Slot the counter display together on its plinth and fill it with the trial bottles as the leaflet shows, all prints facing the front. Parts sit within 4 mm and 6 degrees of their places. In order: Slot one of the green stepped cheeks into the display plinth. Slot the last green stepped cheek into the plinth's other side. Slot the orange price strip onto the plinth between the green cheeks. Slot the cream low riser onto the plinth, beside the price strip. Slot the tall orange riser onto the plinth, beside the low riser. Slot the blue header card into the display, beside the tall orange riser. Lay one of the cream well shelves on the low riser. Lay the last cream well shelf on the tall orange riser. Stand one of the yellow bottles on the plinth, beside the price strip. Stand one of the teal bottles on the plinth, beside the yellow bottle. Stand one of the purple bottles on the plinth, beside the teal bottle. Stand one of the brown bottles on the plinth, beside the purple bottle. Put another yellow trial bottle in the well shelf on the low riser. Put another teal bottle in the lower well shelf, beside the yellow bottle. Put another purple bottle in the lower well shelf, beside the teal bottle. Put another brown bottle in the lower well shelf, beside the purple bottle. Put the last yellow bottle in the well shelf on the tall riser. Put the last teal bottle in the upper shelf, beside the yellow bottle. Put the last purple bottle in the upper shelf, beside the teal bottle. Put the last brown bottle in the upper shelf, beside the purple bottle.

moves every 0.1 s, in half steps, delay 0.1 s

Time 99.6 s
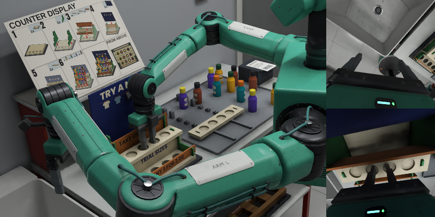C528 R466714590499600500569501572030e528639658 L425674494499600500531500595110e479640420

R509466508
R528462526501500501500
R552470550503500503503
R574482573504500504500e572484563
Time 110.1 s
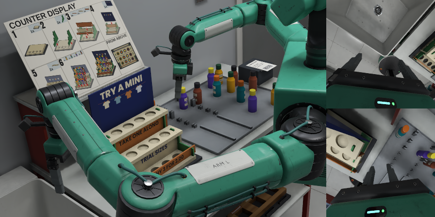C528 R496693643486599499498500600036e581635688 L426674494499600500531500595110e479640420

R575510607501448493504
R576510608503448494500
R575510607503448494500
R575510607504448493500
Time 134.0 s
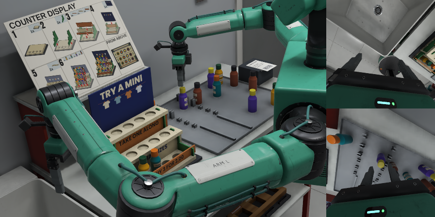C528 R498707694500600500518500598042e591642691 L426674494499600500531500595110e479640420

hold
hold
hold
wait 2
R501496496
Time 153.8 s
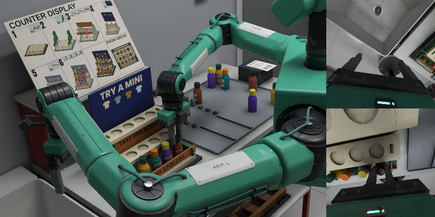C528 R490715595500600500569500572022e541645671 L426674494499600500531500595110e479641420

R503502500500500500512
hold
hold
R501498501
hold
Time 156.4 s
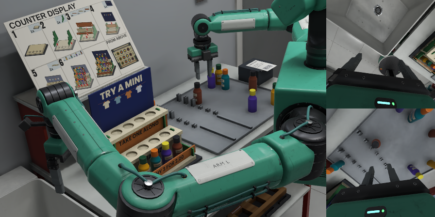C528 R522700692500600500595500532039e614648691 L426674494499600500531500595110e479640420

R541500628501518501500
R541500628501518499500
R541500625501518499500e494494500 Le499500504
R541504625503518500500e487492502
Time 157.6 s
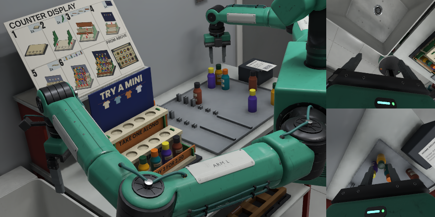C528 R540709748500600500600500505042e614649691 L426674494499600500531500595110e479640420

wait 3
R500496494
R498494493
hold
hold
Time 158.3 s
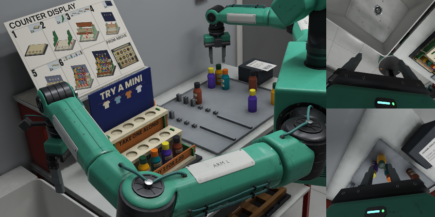C528 R540709747500600500600500505042e615649691 L426674494499600500531500595110e479640420

hold
R504512498
R507528498499500501500
R507532498
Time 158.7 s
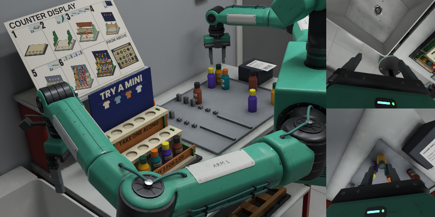C528 R540711747500600500600500505042e615649691 L426674494499600500531500595110e479640420

R504526498
R501514499
R500502497
hold
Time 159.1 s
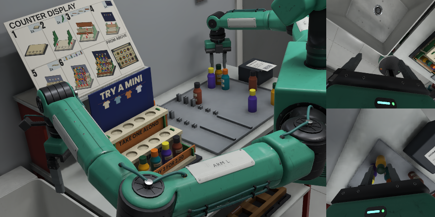C528 R541716748499600499600501505042e614650691 L426674494499600500531500595110e479640420

R503498497500500500460
R501498499500500500460
R501496499500500500472
hold
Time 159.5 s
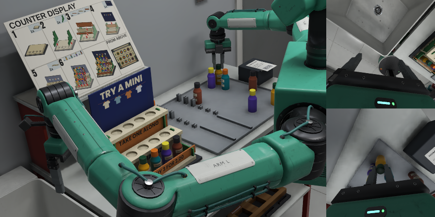C528 R541716748499600499600501505023e614650691 L426674494499600500531500595110e479640420

hold
hold
R501478496
R500454497
R501426496
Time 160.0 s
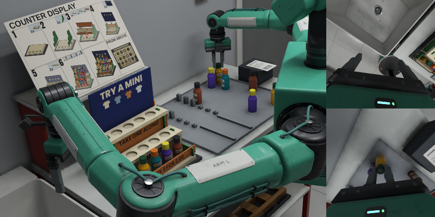C528 R541713748499600499600501505022e615650691 L426674495499600500531500595110e479640420

R503402491
R501388476501498499500
R495390456501496499500
R484416424500494500500
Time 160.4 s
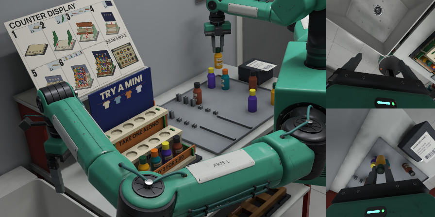C528 R541693744500600500600500506022e616648691 L426674494499600500531500595110e479640420

R472444396
R463468379500496500500e506494497
R461484372499496499500e499492499
R459494369497496500500e490494502
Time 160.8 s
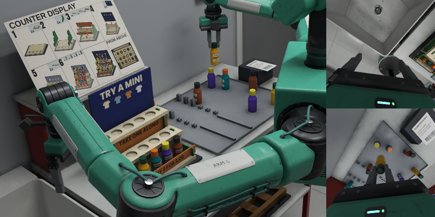C528 R534682722500600501600500509022e620647690 L426674494499600500531500595110e479640420

R459498369497496500500e482494502
R458500367497494500500
R457498368
R457500368497496500500
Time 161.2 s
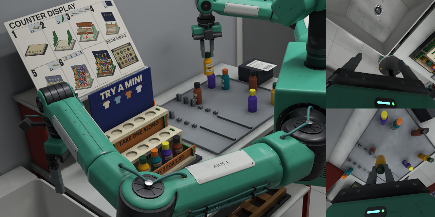C528 R525682695500600500599500513022e617645691 L426674494499600500531500595110e479641420

R458502369499496501500
R458502369500494500500e436478503
R457502368e422476501
R456502370497496500500e411474495
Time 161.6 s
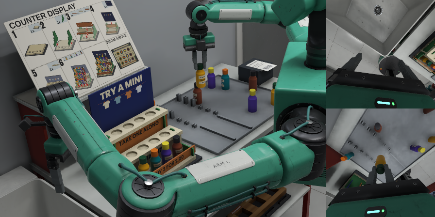C528 R515682668500600501599500516022e606642692 L426674494499600500531500595110e479640420

R456504370497494500500
R453502370
R451502371497496500500
R447502373497496500500e382474468
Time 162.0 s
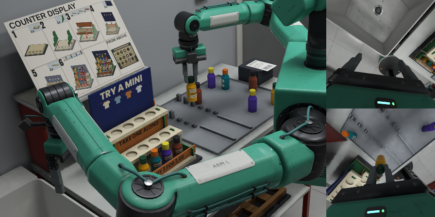C528 R505682640500600500598500519022e587637690 L426674494499600500531500595110e479640420

R443502377499494501500e380472458
R438502380e377478447
R432502383500496500500e377484438
R424502389500496500500e378490428
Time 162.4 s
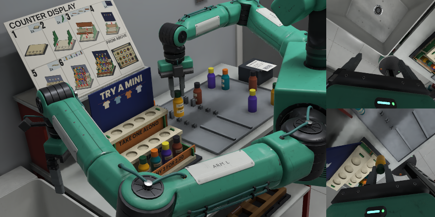C528 R492683614500600500598500522022e561631681 L426674494499600500531500595110e479640420

R417502396499496501500e386490419
R410502400499496501500e393498415
R407502406499496501500e401502409
R406508413499496501500e411506407
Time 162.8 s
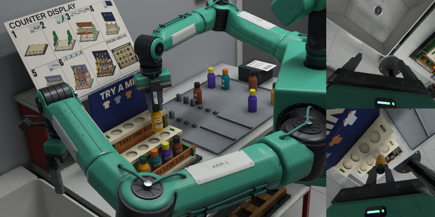C528 R473683592500600500597500525022e537629664 L425674494499600500531500595110e479640420

R409512422499496501500e423508407
R428518442
R451524464
R476530485
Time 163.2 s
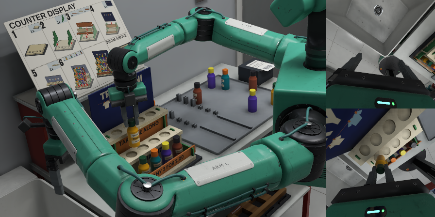C528 R455687577501600500596499527022e520630646 L425674494500600500531500595110e479641420

R494532497499498501500
R501520501
hold
R503498500
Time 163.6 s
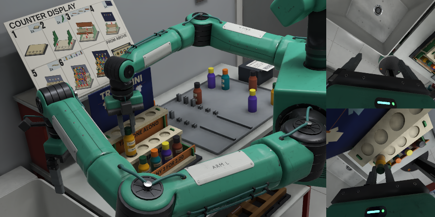C528 R453692576500600499596500528022e518634643 L426674494499600500532500595110e479640420

hold
hold
R503498503
R504498504
R504500507
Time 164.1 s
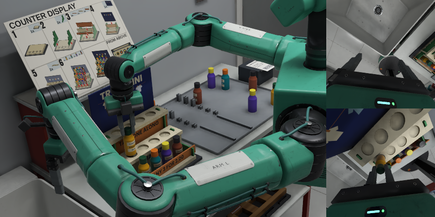C528 R453692576500600499596500528022e518634643 L425674494499600500531500595110e479640420

hold
hold
R504496501
hold
hold
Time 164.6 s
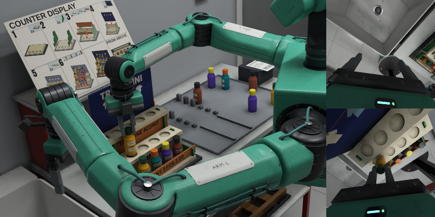C528 R453692577500600499596500528022e518634644 L425674494500600500531500595110e479640420

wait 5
R503498500
hold
R503498500
hold
hold
R503502500500498503500
R504506498
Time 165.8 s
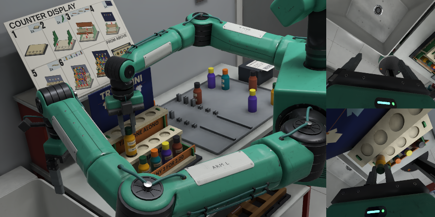C528 R453692576500600499596500528022e518634643 L425674494499600500531500595110e479640420

R504510498499498501500
R503510500
R503510503
R504510501
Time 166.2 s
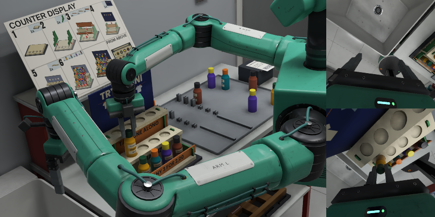C528 R453695576499600499596502529022e518635644 L425674494499600500531500595110e479640420

hold
hold
hold
R503504500499500499511
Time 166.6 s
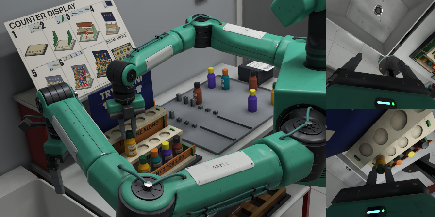C528 R453695576498600499596502529022e518636644 L426674494499600500531500595110e479640420

hold
hold
hold
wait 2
R503480503
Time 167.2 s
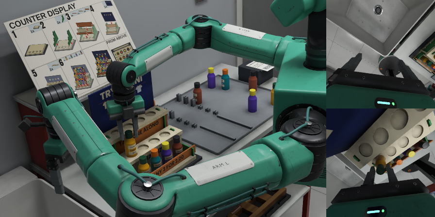C528 R453696576499600499596501529033e518636644 L426674494499600500531500595110e479641420

R504462504
R513458515501494501500
R525464532501486501500e519480524
R543474560501472501500e538484550
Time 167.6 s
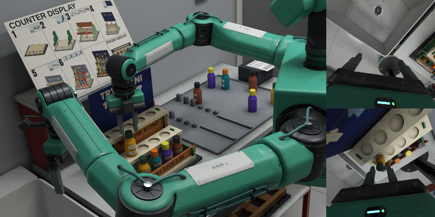C528 R454690577499600499595501531033e519634645 L425674494500600500531500595110e479640420

R560486585504460501503e557496574
R572498604506452503500e573504586
R575504610507450504500e584510588
R574512611507448504500e591516584
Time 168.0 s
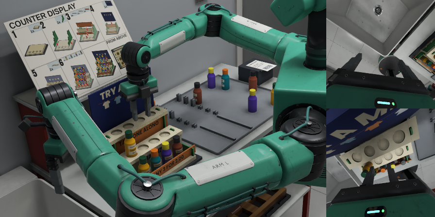C528 R466687594497600501583502556036e532631660 L425674494500600500531500595110e479640420

R571516614507446504503e598522580
R564518616506446506500e605524572
R555522619506446506500e606526562
R540524623506446506500e605528553
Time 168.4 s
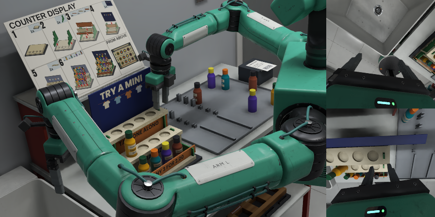C528 R480690618491600504555501584039e554635678 L426674494499600500531500595110e479640420

R522526625504448507500e594528540
R497528622502448507500e571526526
R475530619502450507503
R452530609502452507500
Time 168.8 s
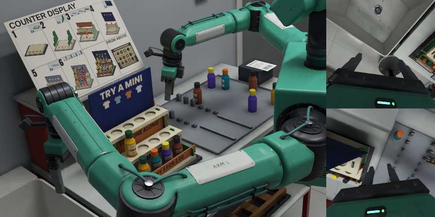C528 R485696645485599502518501598039e575641688 L426674494499600500531500595110e479640420

R434528592502456507500
R429524563502466507500
R437524537502478504500
R464526515501490501500
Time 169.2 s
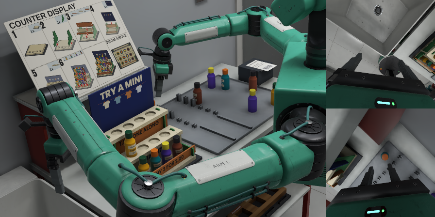C528 R472703666481598496486501599042e574646688 L426674494499600500531500595110e479640420

R487526502501496501500e479506493
R500516497
hold
hold
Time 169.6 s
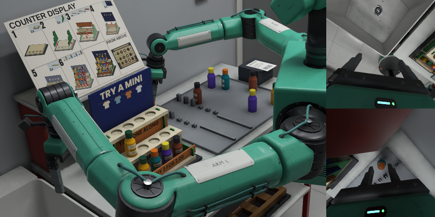C528 R468708668480598496481500598042e570647687 L426674494499600500532500595110e479640420

R500498497
hold
hold
R501496496
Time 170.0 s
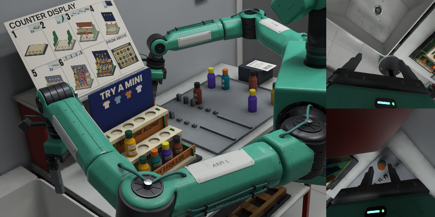C528 R467708668480598496481500598042e570647687 L426674494499600500531500595110e479640420

hold
R500498497
hold
hold
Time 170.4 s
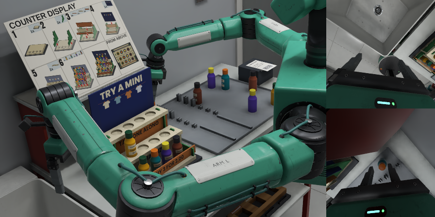C528 R467708667480598496481500598042e570647687 L426674494499600500531500595110e479640420

hold
R500512503
R500528506
R502536504
R501530501
